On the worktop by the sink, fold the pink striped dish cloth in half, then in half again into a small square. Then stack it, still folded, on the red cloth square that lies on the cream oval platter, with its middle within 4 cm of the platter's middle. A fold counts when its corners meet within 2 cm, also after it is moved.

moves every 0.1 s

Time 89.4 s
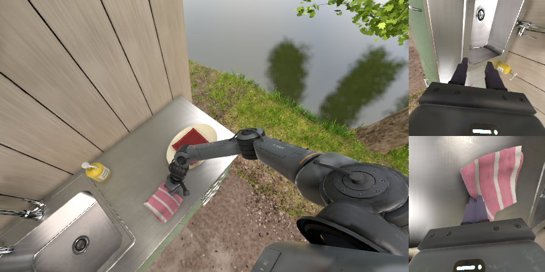C560 R457725292471591470436458435004e543628315 L406698205448571548449429549041e412595125

R499482498507499494500
R498473499508499493500e489487508
R500467501508499492500e487484510
R501459505509499492500e484482510
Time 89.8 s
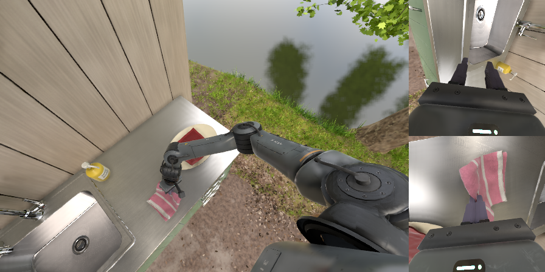C560 R457712292482597481434474430004e539622319 L406698205448571548449429549041e412595125

R502453508509500491500
R501450512509500492500e479472511
R501450516507500493500e477460516
R502456526505500494500e482454519
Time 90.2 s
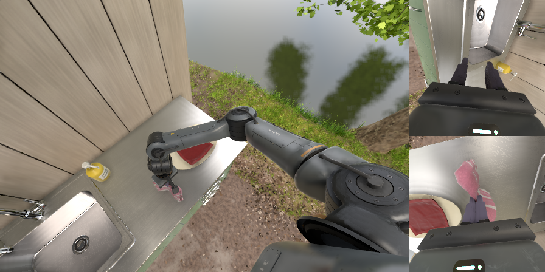C560 R458691298492599493432490428004e531610324 L406698205448571548449429549041e412595125

R503464536503500496500e491453520
R504473543501500498500e501455520
R505482548e506464516
R505492550500501499500e508480510
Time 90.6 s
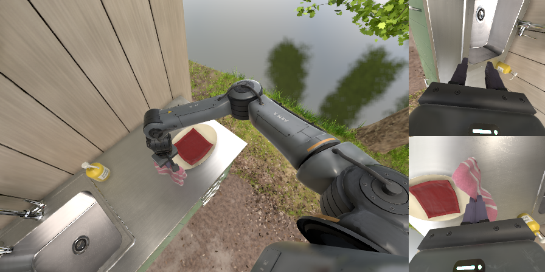C560 R460680318495600495431493428004e531591333 L406698206448571548449429549041e412595125

R505501550e507493505
R506510549e506498503
R508516547500500501500
R515520541
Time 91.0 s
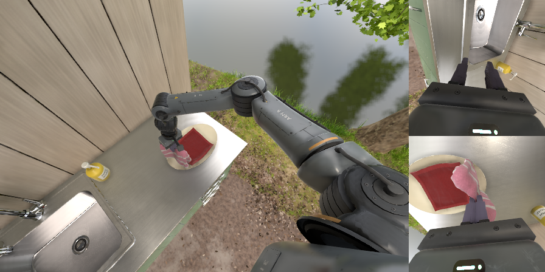C560 R463685339495600495431493428004e534589334 L406698206448571548449429549041e412595125

R522521534499500501500
R524524528498500502500
R524526525
R523527523499500502500
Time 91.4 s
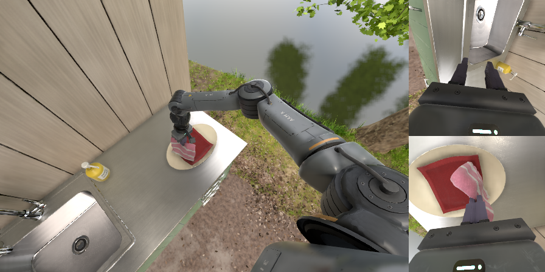C560 R474696352493599492431490428004e540594335 L406698205448571548449429549041e412595125

R522528522498500502500
R522529522498500502500
R519529521499500502500
R518526520499500502500
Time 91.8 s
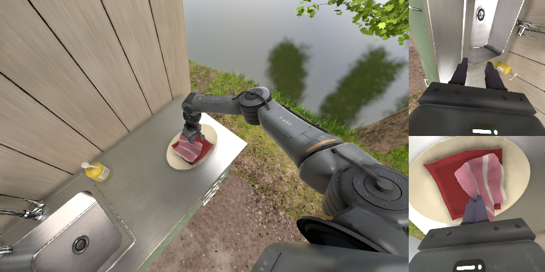C560 R483709361490599489431486429004e542600334 L406698205448571548449429549041e412595125

R517524519
R518523519499500501500
R517523517
R516520516e476515482
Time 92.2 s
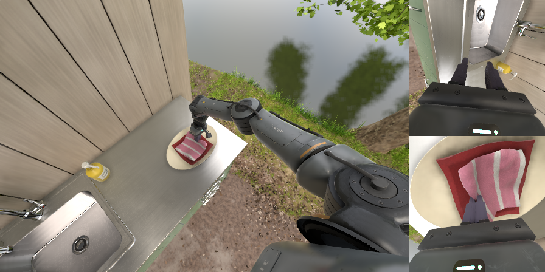C560 R491719369489599488432483429004e537606329 L406698205448571548449429549041e412595125

R512516514500500500500e475516478
R506507509e484511485
Re495505494
hold
